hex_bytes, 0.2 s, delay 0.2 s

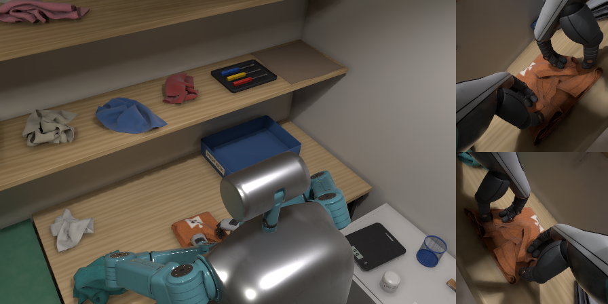R 44 1285 986, -11 99 9, -78 -14 61, 33, tips 15 23 124, 21 70 125, 4 70 125. L -54 1290 921, -6 99 14, 40 15 -91, 24, tips 15 -27 124, 21 -66 125, 4 -66 125. Base. Camera 1311, 3 65 76, 100 -4 0

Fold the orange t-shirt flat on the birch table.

800800800800800800B607FF82D7FC8007CB8008007C97FD800800800800800800CFB7FE7C87FB8038547F28018377FF800800800
